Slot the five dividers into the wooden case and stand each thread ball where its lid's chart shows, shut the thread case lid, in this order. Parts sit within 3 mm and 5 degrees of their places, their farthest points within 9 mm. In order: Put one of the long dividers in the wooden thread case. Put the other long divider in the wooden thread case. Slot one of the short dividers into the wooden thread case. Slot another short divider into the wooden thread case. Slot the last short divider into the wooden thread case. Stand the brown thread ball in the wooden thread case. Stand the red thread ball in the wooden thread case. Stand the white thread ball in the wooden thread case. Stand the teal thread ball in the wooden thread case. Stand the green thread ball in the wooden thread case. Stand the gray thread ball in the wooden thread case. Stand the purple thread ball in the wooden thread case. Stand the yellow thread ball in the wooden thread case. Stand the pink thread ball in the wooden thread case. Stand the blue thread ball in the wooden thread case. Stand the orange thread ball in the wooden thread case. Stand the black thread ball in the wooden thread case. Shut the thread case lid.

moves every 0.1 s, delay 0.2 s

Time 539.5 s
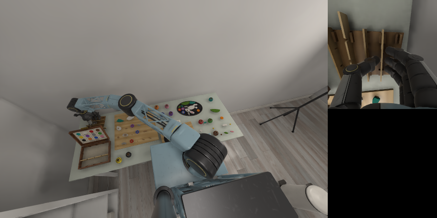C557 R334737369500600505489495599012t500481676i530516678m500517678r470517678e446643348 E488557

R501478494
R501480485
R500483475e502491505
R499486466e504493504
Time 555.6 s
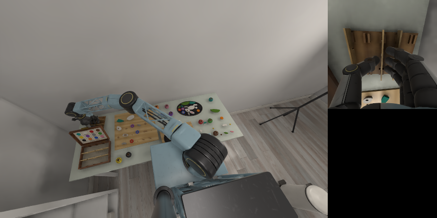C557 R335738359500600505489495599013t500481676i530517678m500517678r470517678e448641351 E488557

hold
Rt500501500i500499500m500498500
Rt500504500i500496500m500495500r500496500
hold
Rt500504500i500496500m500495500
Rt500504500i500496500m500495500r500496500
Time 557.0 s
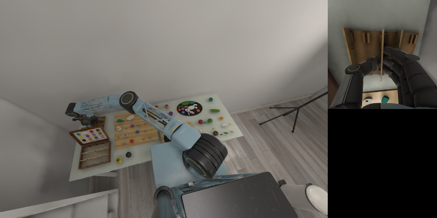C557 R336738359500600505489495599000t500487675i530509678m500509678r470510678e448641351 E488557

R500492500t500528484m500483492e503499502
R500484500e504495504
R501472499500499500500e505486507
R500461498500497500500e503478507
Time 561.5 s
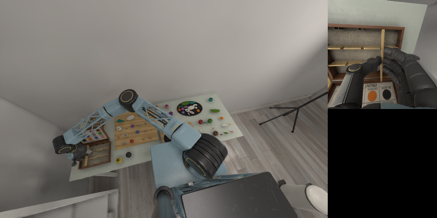C557 R345732291489599498403489478000t500488675i530509677m500509678r470509677e448637352 E488557

R501505500
R500505500
R500504500
hold
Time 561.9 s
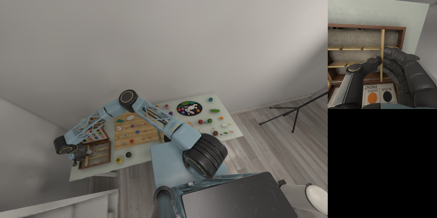C557 R345733290489599498403489478000t500488675i530509677m500509678r470510677e448638351 E488557

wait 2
Rt500514494i500493497m500490496r500493497
Rt500501500i500499500m500499500r500499500
Rt500499500i500501500m500501500r500501500
hold
Rt500500499i500501499m500500499r500501499
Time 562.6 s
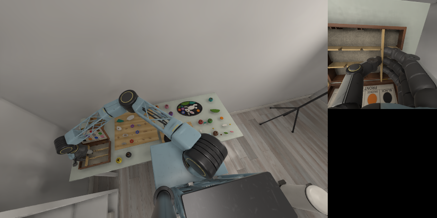C557 R345734290489599498403489478000t500487675i530509678m500510678r470510678e448638351 E488557

Rt500499500m500501500
Rt500495500i500505500m500505500r500505500
Rt500494500i500507501m500507500r500506501
Ri500505501m500505500
Rt500498500
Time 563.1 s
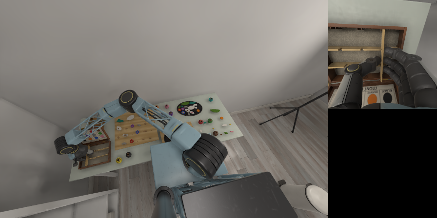C557 R345734290489599498403489478006t500484676i530513677m500513678r470514677e448638351 E488557

hold
Rr500502500
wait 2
R500497500r500499500
R500492500
R501487500500500498500e500496500
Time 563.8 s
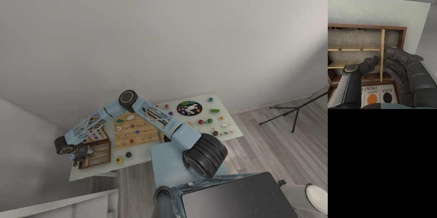C557 R345734290489599498403489478013t500480676i530517678m500517678r470518678e448638351 E488557

R504484501501499495500
R507487501502499493500
R510492501502500492500
R510499501501500494500
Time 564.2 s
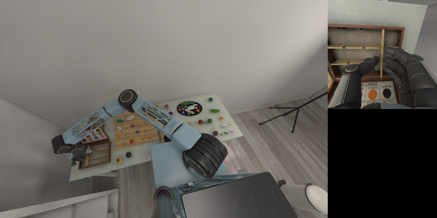C557 R345730291492600498403492478013t500480676i530517678m500517678r470517678e447636351 E488557

R505503502
R502504501
R500502500
hold
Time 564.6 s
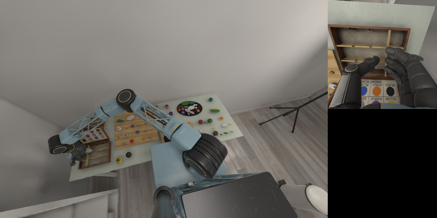C557 R349728291499600500403499477013t500480676i530517678m500517678r470517678e446634349 E488557

R500500500
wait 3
R501502500
R500504500
R500506500
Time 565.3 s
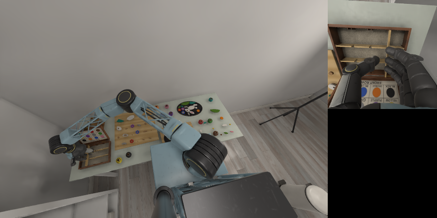C557 R349729291500600500403499477013t500480676i530517678m500517678r470517678e446635349 E488557

R500507500
R501507500e501507500
R501507500i500501500
R501507500
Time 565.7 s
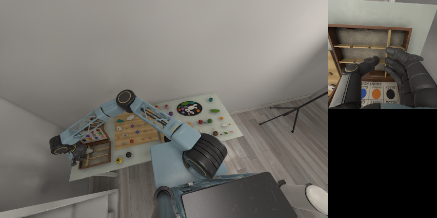C557 R348731291499600500403499477013t500480676i530517678m500517678r470517678e446635349 E488557

R501507500
R501507500
R501508500
R500508500r500500501
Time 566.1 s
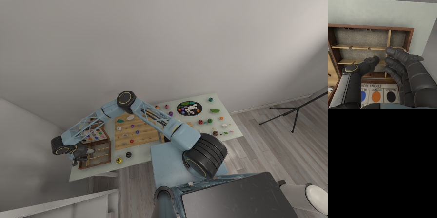C557 R348733291499600500403499477013t500480676i530517678m500517678r470517678e446637349 E488557

R501508500
R501508500500500499500
Rm500501501r500502502
Ri500502501
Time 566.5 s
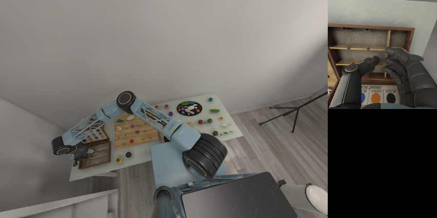C557 R348734291499600500403499477012t500480676i530516677m500516677r470516677e445638349 E488557

Rm500502502r500503502
R502507501
R501500502i500503502
R501492503m500503502r500504502e500499501
R498477506500498499500i500501500e503492504
R497463509499494500500i500499499m500500499r500500499e504482507
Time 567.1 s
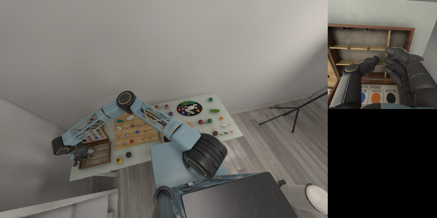C557 R348733292499600500403499477014t500480676i530518679m500517679r470517679e446637349 E488557

R494452515499490502500m500499499r500498499e506474510
R492449519499487502500e507473510
R489446523499484503500e507475510
R488449526499483503500e508477509
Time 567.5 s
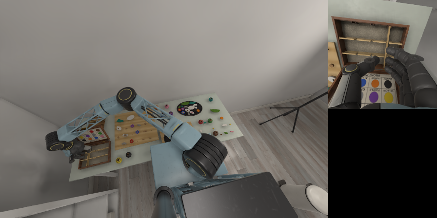C557 R347720295498600499405498470014t500480676i530518678m500518679r470518678e447630352 E488557

R486452529498482503500e506481507
R484456532498481503500e505483505
R482461534498481503500e504487503
R481466536498481503500e501490500
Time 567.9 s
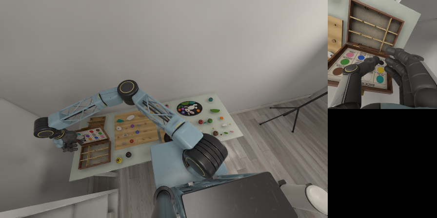C557 R342699305495600497415494448014t500480676i530517678m500518678r470517678e451621355 E488557

R481469538498480503500e498493498
R482472540498480503500e496495496
R483474541497481503500e494497494
R485476543497481503500e493494492
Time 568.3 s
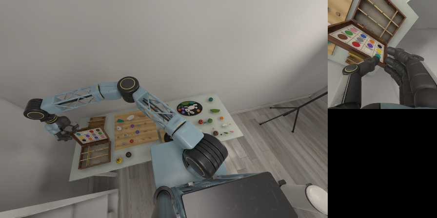C557 R334684320493599491433488427014t500480676i530517678m500518678r470517678e451616356 E488557

R489476544497481503500e491494491
R493476545498481502500e492493488
R500480540498483502500e493494492
R505486535499486501500e499495496
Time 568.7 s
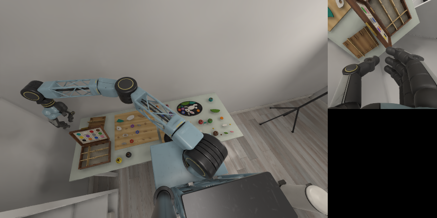C557 R328674338493598484456482412014t500480676i530517678m500518678r470517678e449615353 E488557

R510498526499488501500
R511510517499490501500
R512528508498489500500
R511540502498486500500
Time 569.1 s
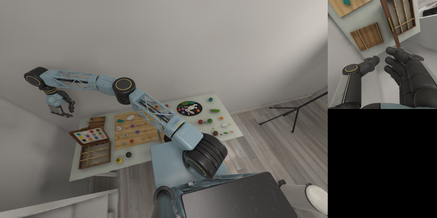C557 R330668352495598479476479405014t500480676i530517678m500518678r470517678e447613351 E488557

R510550495498484500500
R508555490497484501500
R506557488497486500500e501537498
R506557488498489500500e498538497
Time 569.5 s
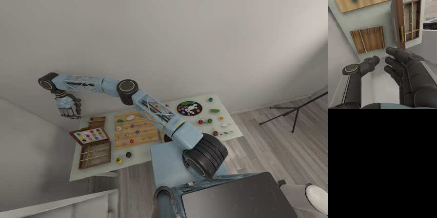C557 R334684353499597476494476403014t500480676i530517678m500518678r470517678e449621354 E488557

R504556486499493500500e501534497
R504552486e502527499
R503546487e502525498
R502538489
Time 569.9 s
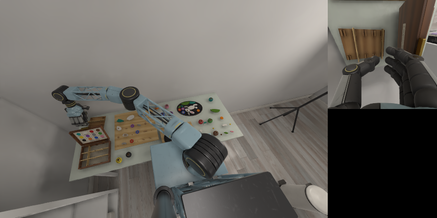C557 R337707348503596473510472404014t500480676i530517678m500518678r470517678e450635353 E488557

R501529491
R502522494
R501511497
hold
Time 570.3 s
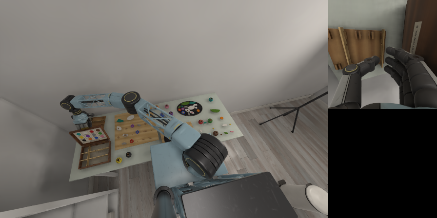C557 R337724343503596473511472405014t500480676i530517678m500518678r470517678e450643352 E488557

hold
hold
R501506499
R501513497
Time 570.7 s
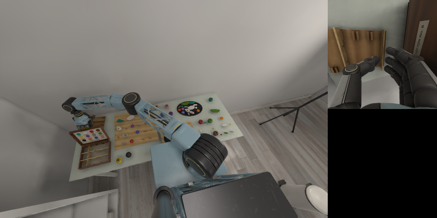C557 R337726342503596473511472404014t500480676i530517678m500518678r470517678e450645352 E488557

R501521494
R501524493e499515495
R501522494e500515495
R501515496
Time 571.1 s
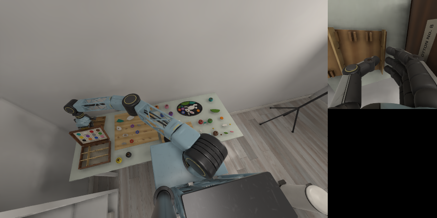C557 R338733341503596473511472404014t500480676i530517678m500518678r470517678e449647351 E488557

R501507498
hold
hold
Rt500501500i500498500m500497500r500498500
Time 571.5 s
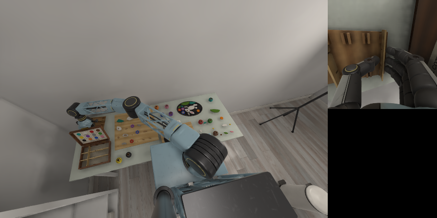C557 R338738339503596473511472404014t500480676i530517678m500518678r470517678e449651350 E488557

Rt500504500i500495500m500494500r500494500
hold
Rt500504500i500495500m500494499r500494499
Rt500504500i500495500m500494499r500494499
Rt500504500i500495500m500495500r500499500
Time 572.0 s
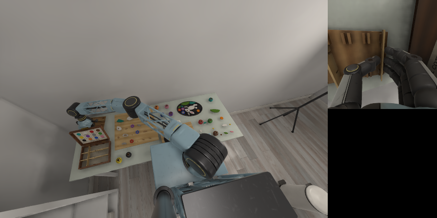C557 R338738339503596473511472404005t500484676i530513678m500512678r470512678e449651350 E488557

Rt500504500i500495500m500500499
Rt500509496i500495498m500495498r500494498
Rt500520489i500490494m500488494r500487494
Rt500528484i500485492m500483492r500483492
hold
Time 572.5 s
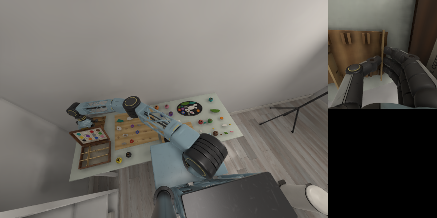C557 R338738339503596473511472404000t500487675i530509678m500509678r470510678e449651350 E488557

R500493502i500485493m500483493r500483492
R501486505
R505480511
R512478517500501500500
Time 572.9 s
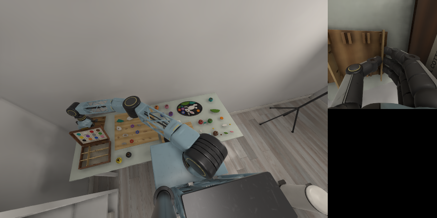C557 R338737340503596473511472404000t500488675i530509677m500509678r470509678e450651350 E488557

R521477524500504500500e524491529
R529476531500507500500e535492537
R536477534501511500500e542493541
R540478534501513499500e547491540
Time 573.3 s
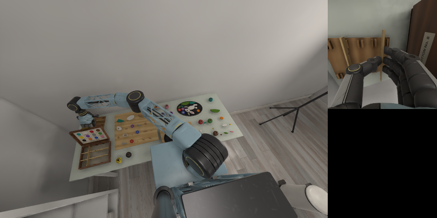C557 R344728348502596473507473404000t500488675i530509677m500509678r470509678e455646357 E488557

R543480531501514499500e550491538
R545481529501515499500e554490536
R547482524501516499500e556490533
R550483517501516499500e555493529
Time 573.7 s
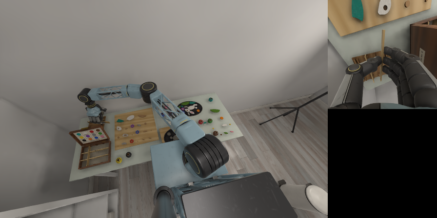C557 R360719361497597476489476404000t500488675i530509677m500509678r470509678e475643374 E488557

R549484506501516499500e555492525
R546487495501516499500e549493520
R542491481501516498500e542493515
R539494468501517498500e535494511
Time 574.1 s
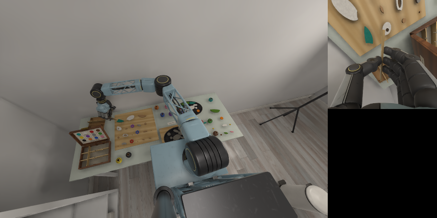C557 R382712366491598480464478409000t500488675i530509677m500509678r470509678e503638389 E488557

R533496458501518498500e525496507
R527498452501519498500e515496504
R520501448501519498500e503497501
R515502446500518498500e495498499
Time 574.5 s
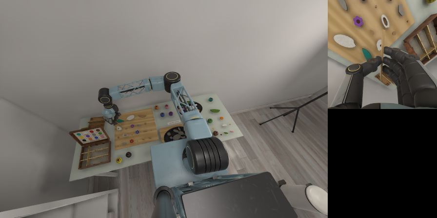C557 R395710353488598485445481419000t500488675i530509677m500509678r470509678e514637392 E488557

R510503444500518497500e483498496
R506504444501518497500e476500494
R500506443501518498500e468501491
R495506444500517498500e463504488
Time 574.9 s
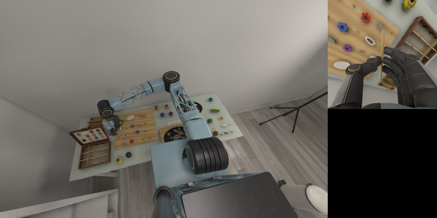C557 R400711331487599490425484436000t500488675i530509677m500509678r470509678e512635392 E488557

R488507446500516498500e455506483
R480508450500516498500e451508479
R470510456500515498500e448508475
R460510464500514498500e447509471
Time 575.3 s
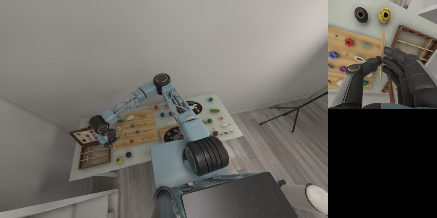C557 R397714308488599494411487456000t500488675i530509677m500509678r470509678e497636387 E488557

R453511473500512499500e451509470
R450512481500510500500e456508470
R449513490500506500500e462507472
R450515496e468508474
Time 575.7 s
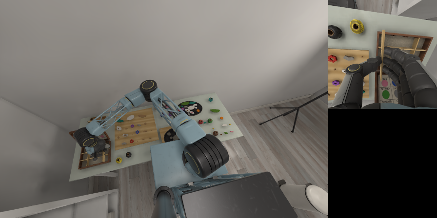C557 R380718295490599497404489474000t500488675i530509677m500509678r470509678e476640375 E488557

R458517500e475509478
R469517503e483507484
R483516503e493508492
R493513503e499508497
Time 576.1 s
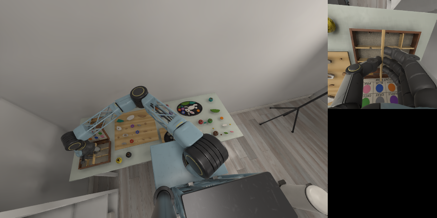C557 R362725293491600497403491478000t500488675i530509677m500509678r470509678e462643364 E488557

R499508502
hold
hold
R500500500
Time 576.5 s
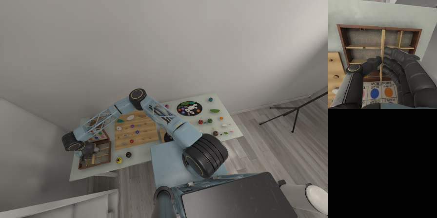C557 R358730293490599497403490477000t500488675i530509677m500509678r470509678e459646361 E488557

R499500500500500501500
R498501500500499502500
R499503500
R500505500
R500505500
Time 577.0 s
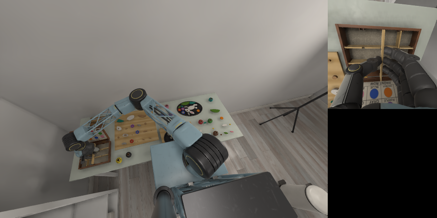C557 R358730294489599497403488477000t500488675i530509677m500509678r470509678e460646362 E488557

R500505500
R501505500
R501505500
R500505500
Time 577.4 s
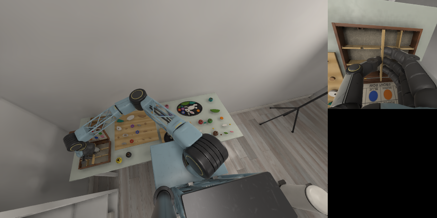C557 R358732294488599497404488476000t500488675i530509677m500509678r470509678e460647361 E488557

R500506501e502507500
R500505501
hold
hold
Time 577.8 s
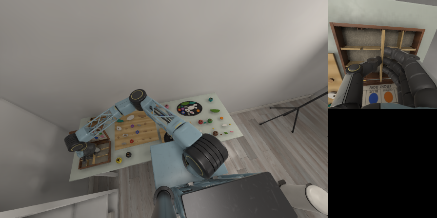C557 R358734294488599497404488476000t500488675i530509677m500509678r470509678e459648361 E488557

Rt500514494i500492497m500491496r500492497
Rt500500501i500499500m500499500r500499500
Rt500499500i500501500m500501500r500501500
hold
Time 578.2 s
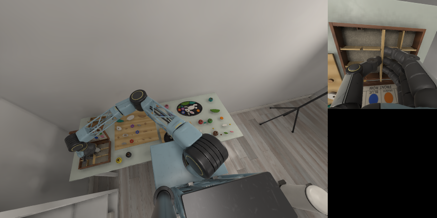C557 R358734294488599497404488476000t500487675i530509678m500509678r470509678e460648361 E488557

Rt500500499i500501500m500501500r500501500
Rt500500499i500502500m500501500r500502500
Rt500496499i500505500m500505500r500505500
Ri500506500m500504500r500506500
Ri500506500r500506501
Rt500499500r500505501
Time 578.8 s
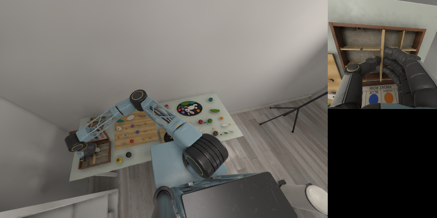C557 R358734294488599497404488476006t500484675i530512677m500513678r470511677e460649361 E488557

Rt500501500
Rt500502500i500499500
Ri500498500
Rr500502501
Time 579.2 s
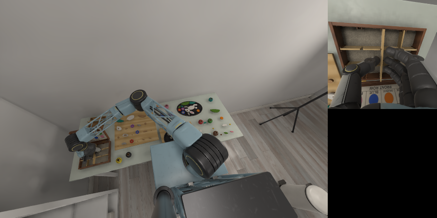C557 R358734294488599497404488476009t500483675i530517677m500515678r470515677e460649361 E488557

R500497499
R500492499
R501487500500500498500t500499500i500501500m500501499
R503484501501501494500t500499501m500502500r500499500
R506487501502501492500
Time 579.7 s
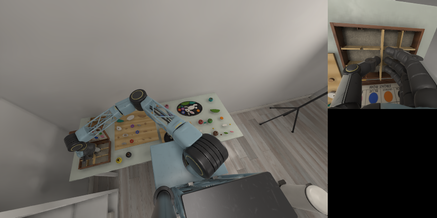C557 R358732294488599497404488476008t500484675i530515677m500515678r470517678e460648361 E488557

R509492502502501492500t500498501r500499500e492493494
R510498502502500494500m500501500r500501500e497500497
R506503502r500501500e498502498
R501504501
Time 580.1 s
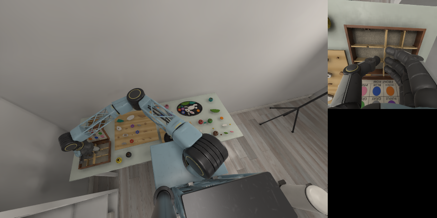C557 R361728294498600499403498478011t500482675i530516677m500516678r470516678e457643360 E488557

R500503500
hold
hold
hold
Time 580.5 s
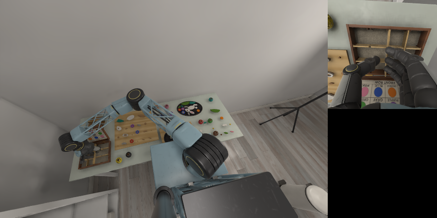C557 R362729295500600500403500477012t500482676i530516677m500517678r470517678e456643359 E488557

R500501500
R500503500
R500505500
R501506501
R501507501
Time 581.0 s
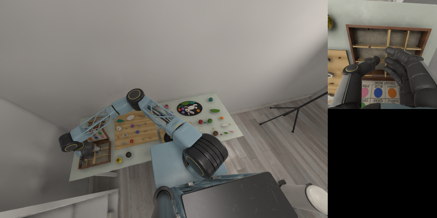C557 R361730295500600500403500477011t500482676i530516677m500516678r470517678e456644359 E488557

R500507500i500501501
R500507500m500501501r500501501
R500507500
R500506500m500502501
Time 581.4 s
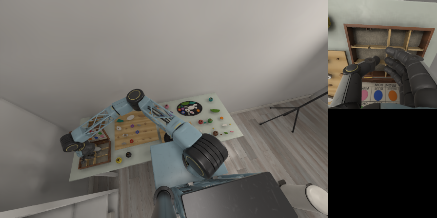C557 R361732295500600500403500477011t500482676i530516678m500516678r470517678e456645359 E488557

R500506500
R500507500e501507499
R501509500
R501510500r500502501
